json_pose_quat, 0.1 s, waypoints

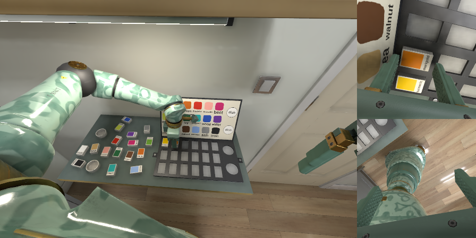R 294 -186 346, 0 0 -100, 0 -100 0, 110. L 441 198 42, 0 0 -100, -94 -34 0, 52. Base. Head 24 46. Camera 112 32 567, 63 28 -72, 41 -91 0
{"right": {"position": [0.294, -0.186, 0.346], "rotation": [0.001, -1.000, 0.000, 0.001], "gripper": 0.110}, "left": {"position": [0.441, 0.198, 0.042], "rotation": [0.001, -0.819, 0.574, -0.002], "gripper": 0.052}, "base": [0.000, 0.000, 0.000], "head": [0.419, 0.802]}

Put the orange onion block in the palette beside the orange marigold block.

{"left": {"position": [0.394, 0.254, 0.072], "rotation": [-0.003, -0.819, 0.573, 0.000], "gripper": 0.059}, "base": [0.000, 0.000, -0.001], "head": [0.417, 0.802]}
